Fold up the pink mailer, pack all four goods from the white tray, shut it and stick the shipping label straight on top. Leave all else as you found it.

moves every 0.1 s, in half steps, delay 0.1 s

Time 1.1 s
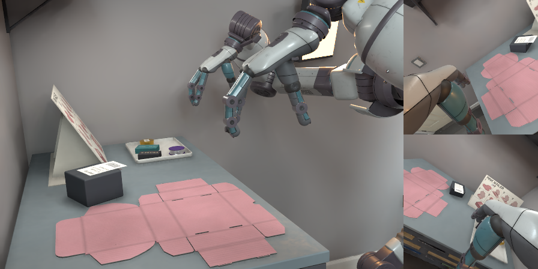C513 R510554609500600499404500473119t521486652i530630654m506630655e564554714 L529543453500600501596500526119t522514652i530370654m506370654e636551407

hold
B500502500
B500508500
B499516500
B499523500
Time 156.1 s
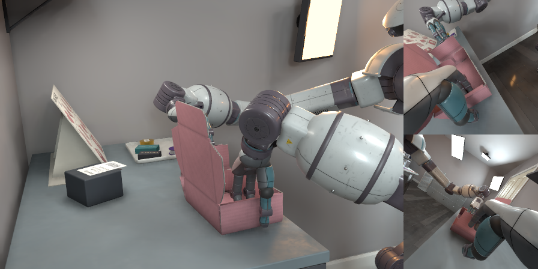C513 R497583556519587454533450420052t522522653i530594654m506595654e554582669 L525601482504599490537489408049t521477653i530407655m505407654e626586428

R515496475500502500500e500498500 L495510512
R520492462e498498496 L495518514
R521488456500502500500e495498487 L495526512498500498500
R519488452e496500483 L495526510i500493501
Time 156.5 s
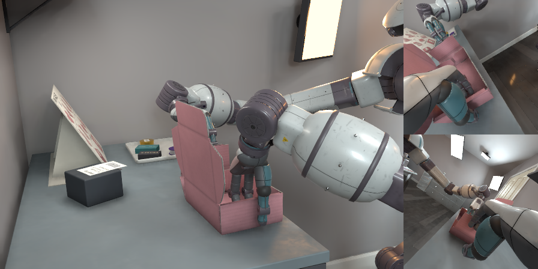C513 R500582552519587454533450420052t522522653i530594654m506595654e554582669 L524601484504599488537487408046t522477653i530413654m505408654e624586429

R517490451e492498479 Li500490502m501497501
R515498451e492502477 L498524502i500486502m501495502
R515504449e494504477 Li500484503m501494503
R515512451e496506478 Li500482503m500493503
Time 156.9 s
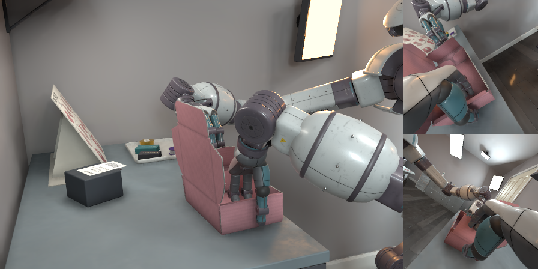C513 R504580542519587454532450419052t522522653i530594654m506594654e552582664 L524602485505599488537487408043t522477653i530416652m506411653e623586429

R515520453 Li500480503m500492503
R512530459504500502500 Li500479503m500492503
R512540465510500505500 Li500480502m500492502
R507542473517500508500 Li500482502m500494502
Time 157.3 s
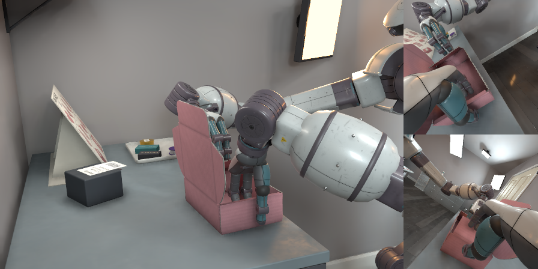C513 R508583532518587455533451419051t522522653i530593654m506594654e552583659 L524601485504599489537488408047t522477653i530410654m506408654e623586429

R504540480525500509500i500501501 Li500483501
R499528490523500508500i500501500m500500501
Lm499498501
Rm500499501
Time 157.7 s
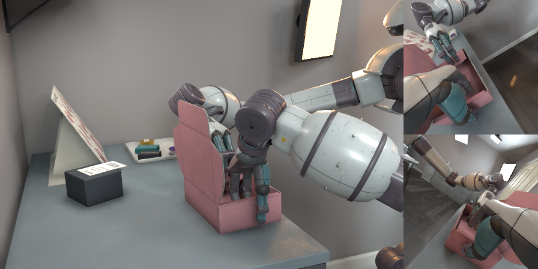C513 R510591528513594468535466413052t522522653i530594655m506595654e550580655 L524601486504599490537489408053t522477653i530403655m506404655e623586429

R494504499 Li500491501m499499501
Rm500498500e500492504 Li499493501m500500501
Li499495501
Li499496501m500501500
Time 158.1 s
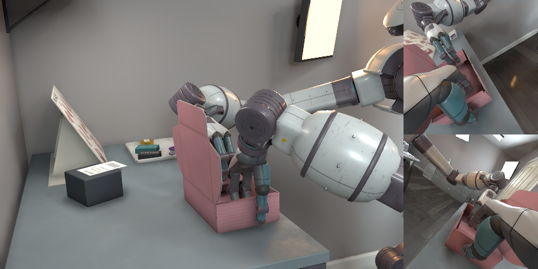C513 R510591529512594469536467413052t522522653i530595654m506595655e549579656 L524601486504599490537490408054t522477653i530401655m506404656e623586429

Rm500498499 Li499497501
Li499498501m500502499
R496506498502502500500t500502500i500499500 Li499498501
R492512495508502503500t500505500i500495500m500499500 L498528496i500499501
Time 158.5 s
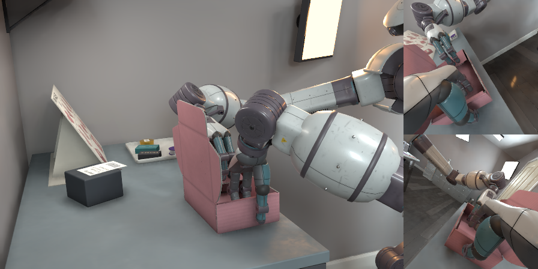C513 R510591529512594469536467413052t522522653i530595654m506595655e549578656 L524601486504599491537490407053t522477653i530402655m506405655e623586429

R487520493516502506500t499500500 L499526494i500500501m500501500
R488524495519502506500t500499500i500496500 L499524494
R494522497519502506500t500505499m500498499 L499522494i500501500
R496520500519500508500 L498520496i500503500
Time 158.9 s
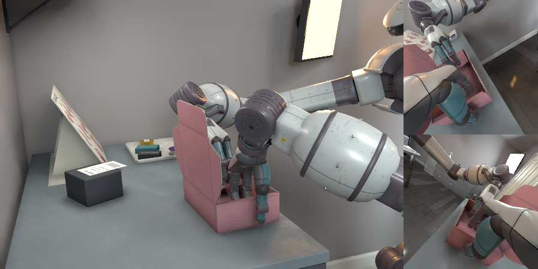C513 R508594528509597478535476409049t521523653i530591654m506594654e548575654 L524601486504599491537490408052t522477653i530402656m506407655e623586429

R496522500521500508500t500507500i500498500m500498500 L498518496i500504499
R496518496521500508500t500504500 Li500505499
R499516494521500508500t500503500i500497500m500498501
R498510496514500505500t500503500i500496500m500497500 Li499506500
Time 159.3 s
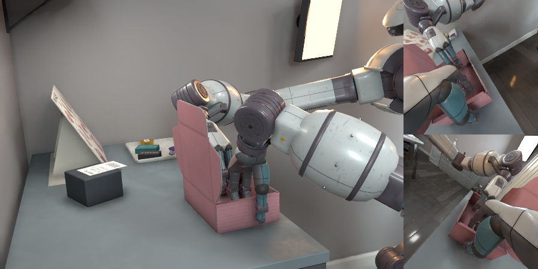C513 R508598529503600492536492407040t522530653i530589654m506592654e547570651 L523601486505599490537489408052t522477653i530402655m506407655e623586430

Li499507500
Rt500504499m500497499 Li499508500
R498504498t500504499i500496499m500497499 Li499509499
Rt500504499
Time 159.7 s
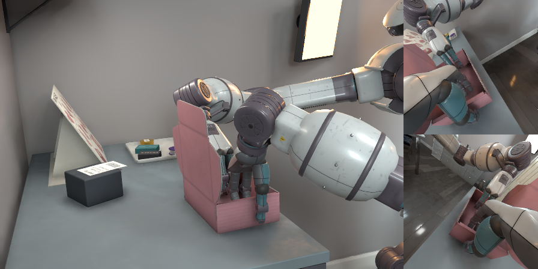C513 R508599529501600498536498407036t522532653i530587655m506589654e546568649 L523601486505599489537488408052t522477653i530403655m506407655e623586430

R498504498t500504499i500495499m500498500 Li500506499
R498506500502500500500t500506499
R498508500504500500500i500495499m500498500 Li501500500
R498508500t501507499i500495499 Li501498501
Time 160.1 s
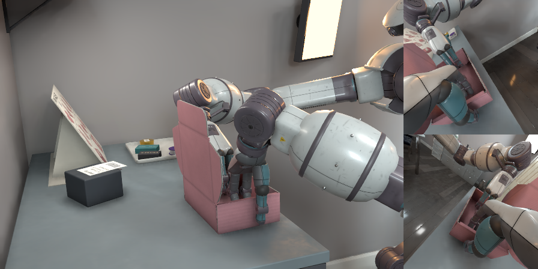C513 R508599529501600499536498407033t522533652i530586654m506587654e546568649 L523601486505599489537488408046t522477653i529412654m506408654e623586429

Rt501507499i500494499m500498500 Li501497501m500498501
R498506502t501508499i500494499m500498500 Li501496501
R498506504498500500500t501509498i500494499m500497500 Li501495501
R498506504496500500500t501510498i500493499 Li501494501m500498501
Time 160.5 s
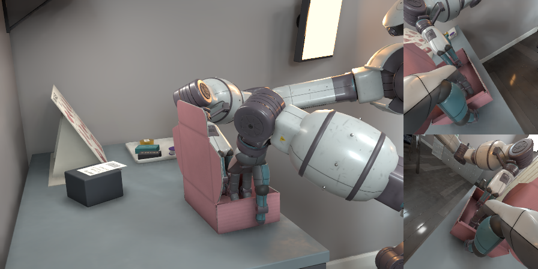C513 R508599529500600500536500407028t522536652i530583654m506585654e546568649 L523601486505599488537487408046t522477653i530412654m506408654e623586429

R498504504494500497500t501510497i500492498m500497499e503506512 Li501493501m500498501
R498504502494500497500t501510498i500492498m500497499e503504512 Li500493501
R498504502494500497500t501511498i500490498m500496499 Li500492501m500498501
R498504504m500496499
